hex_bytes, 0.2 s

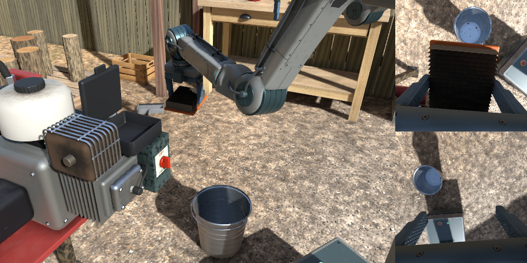R 368 297 1463, 0 100 0, 85 0 52, 110. L -44 480 1070, 5 99 15, 91 2 -42, 97. Camera 1381, 0 50 87, 100 0 0

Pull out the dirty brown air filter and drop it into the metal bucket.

8007FF80080080080000098D8A59C483A8497CE369
